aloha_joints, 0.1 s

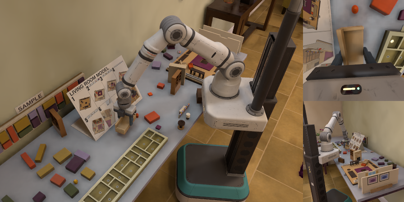R joints -19 49 99 0 33 -51, 587 180 46, 0 0 -100, -94 34 0, 56. Torso joints 572. Base. Camera 382 1147 1102, 5 -73 -68, -100 -8 1
[-0.329, 0.848, 1.723, -0.001, 0.572, -0.893, 0.51, 0.572, 0.000, 0.000, 0.000]

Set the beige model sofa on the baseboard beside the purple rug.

[-0.315, 0.714, 1.786, -0.001, 0.644, -0.856, 0.47, 0.572, 0.000, 0.000, 0.000]
